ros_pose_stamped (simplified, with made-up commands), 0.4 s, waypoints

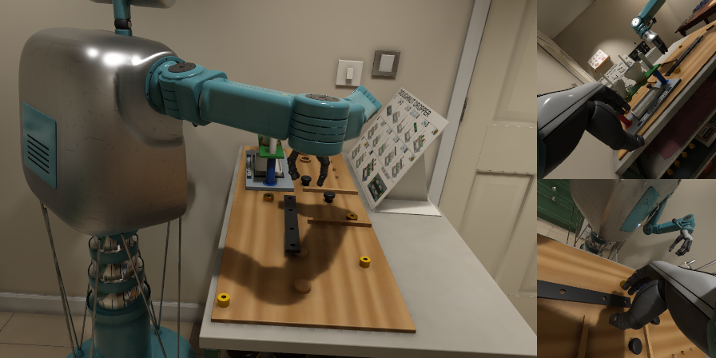R 334 -368 117, -3 -3 -100, -22 98 -2, 52, tips 15 13 124, 21 80 125, 4 80 126. L 388 103 142, 20 -37 -91, -44 79 -42, 54, tips 15 -12 125, 21 -81 126, 4 -82 125. Base. Camera -442 -932 532, 68 61 -41, 69 -72 7
right_pose: {position: {x: 0.3343, y: -0.3675, z: 0.1174}, orientation: {x: 0.110, y: -0.994, z: 0.012, w: 0.016}}
right_gripper: {position: 0.0522}
right_thumb: {thumb_x: 0.0148, thumb_y: 0.0127, thumb_z: 0.1245}
right_index: {index_x: 0.0207, index_y: 0.0798, index_z: 0.1252}
right_middle: {middle_x: 0.0038, middle_y: 0.0800, middle_z: 0.1256}
left_pose: {position: {x: 0.3884, y: 0.1029, z: 0.1418}, orientation: {x: -0.243, y: 0.946, z: -0.209, w: 0.054}}
left_gripper: {position: 0.0544}
left_thumb: {thumb_x: 0.0153, thumb_y: -0.0121, thumb_z: 0.1246}
left_index: {index_x: 0.0211, index_y: -0.0812, index_z: 0.1258}
left_middle: {middle_x: 0.0039, middle_y: -0.0818, middle_z: 0.1254}
base: {forward: 0.0000, left: 0.0000, turn_left: 0.000}

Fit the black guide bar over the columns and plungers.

right_pose: {position: {x: 0.2783, y: -0.3739, z: 0.0735}, orientation: {x: 0.340, y: -0.940, z: 0.012, w: 0.021}}
right_gripper: {position: 0.0523}
right_thumb: {thumb_x: 0.0149, thumb_y: 0.0136, thumb_z: 0.1236}
right_index: {index_x: 0.0207, index_y: 0.0800, index_z: 0.1252}
right_middle: {middle_x: 0.0038, middle_y: 0.0803, middle_z: 0.1248}
left_thumb: {thumb_x: 0.0156, thumb_y: -0.0121, thumb_z: 0.1246}
left_index: {index_x: 0.0211, index_y: -0.0814, index_z: 0.1258}
left_middle: {middle_x: 0.0039, middle_y: -0.0818, middle_z: 0.1253}
base: {forward: 0.0001, left: -0.0001, turn_left: 0.000}
